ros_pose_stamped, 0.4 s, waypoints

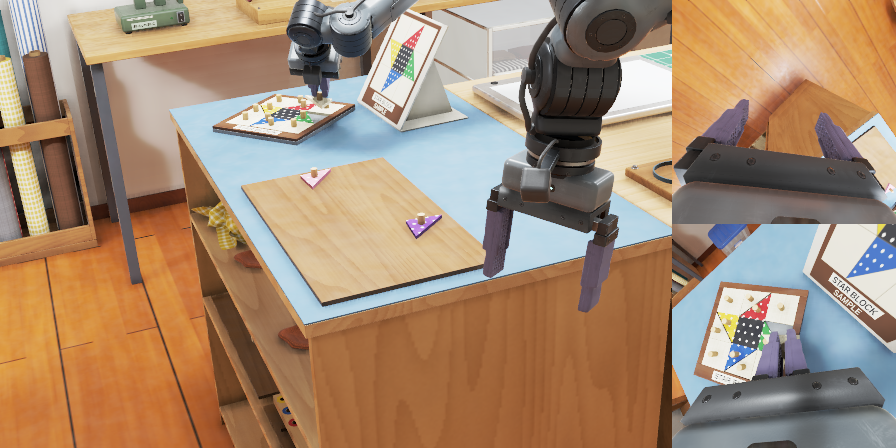R 302 -564 83, -23 -58 -78, -87 48 -10, 11. L 387 455 179, 13 -2 -99, 55 -83 9, 94. Base. Camera 815 1188 653, -26 -86 -43, -95 32 -7
right_pose: {position: {x: 0.3023, y: -0.5640, z: 0.0826}, orientation: {x: 0.467, y: -0.821, z: 0.208, w: 0.256}}
right_gripper: {position: 0.0105}
left_pose: {position: {x: 0.3874, y: 0.4551, z: 0.1795}, orientation: {x: 0.954, y: 0.292, z: 0.057, w: 0.030}}
left_gripper: {position: 0.0940}
base: {forward: 0.0000, left: 0.0000, turn_left: 0.000}

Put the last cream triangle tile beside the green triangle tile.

right_pose: {position: {x: 0.3018, y: -0.5906, z: 0.0775}, orientation: {x: 0.399, y: -0.859, z: 0.182, w: 0.266}}
right_gripper: {position: 0.0005}
base: {forward: 0.0002, left: 0.0002, turn_left: 0.001}
